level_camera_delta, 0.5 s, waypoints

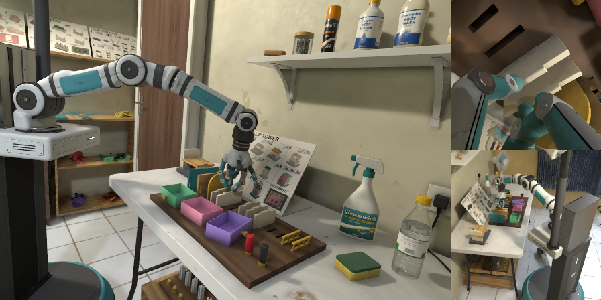R 52 320 921, -11 98 14, -60 -18 78, 20, tips 0 -19 146, -20 7 93, 11 15 147, -11 15 147, -98 -32 140. Base. Camera 1153, 2 20 98, 100 -10 0

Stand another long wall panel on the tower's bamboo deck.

R501531499499500499499t500500500i500500501m500500500r500501500l500500500 B500500500
